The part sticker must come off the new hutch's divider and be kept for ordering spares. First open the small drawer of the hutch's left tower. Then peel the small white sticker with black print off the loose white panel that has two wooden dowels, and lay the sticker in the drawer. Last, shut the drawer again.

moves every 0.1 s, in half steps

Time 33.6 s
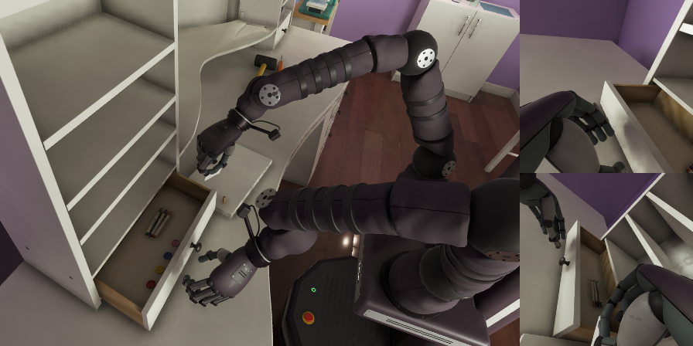C544 R493660405485599499431489429000t516533622i518545622m507536572r491534563l478533556e601575436 L493677347441571538541486590038t515485639i521432641m504432641r488430636l473428621e588571313

R448510423508468485500
R455510433507472486500
R465508445505478490500i500498499
R477504462503484495500t501504498m500500499r500500499l499501499
R487500479m500501498
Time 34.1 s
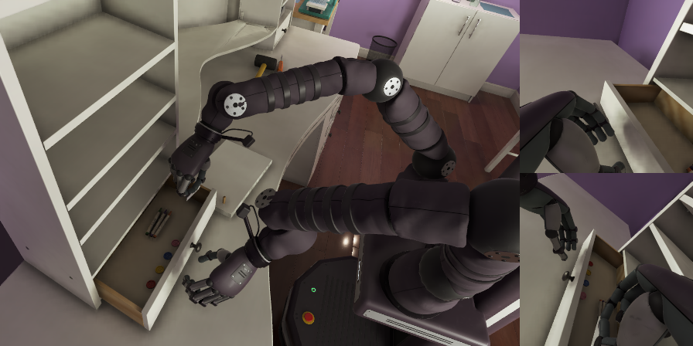C544 R483662390495600503446499416000t516533622i518544622m507536572r491534562l478533556e586590427 L493677347441571537540486590038t515485639i521432641m504432641r488430636l473428621e588571313

R495498491500496500500
R499498498t502503499i500499500
Rm500499501r500500501l500499501
Rm500499502
hold
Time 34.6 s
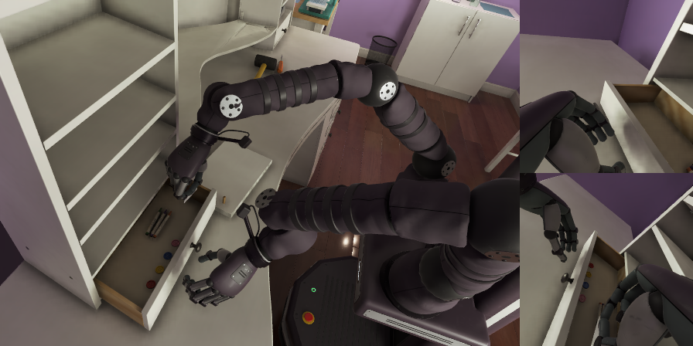C544 R482662389495600503448500415000t516533622i518544622m507536571r491534562l477533556e584591427 L493677347441571538541486590038t515485639i521432641m504432641r488430636l473428621e588571313

hold
hold
L503498503
L504498505
hold
hold
